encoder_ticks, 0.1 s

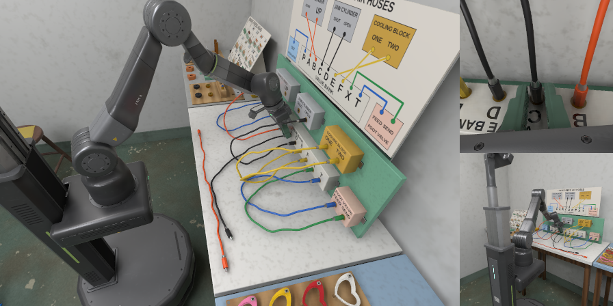R joints -9 48 75 -27 38 33, 728 -17 869, 39 -22 -89, 13 97 -18, 18. Torso joints 380. Base. Camera 277 -635 1439, 24 70 -68, 94 -33 0
1947,2596,2902,1745,2480,2421,18,380,0,0,2048

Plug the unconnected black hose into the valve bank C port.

1947,2595,2903,1744,2480,2421,25,380,0,0,2048
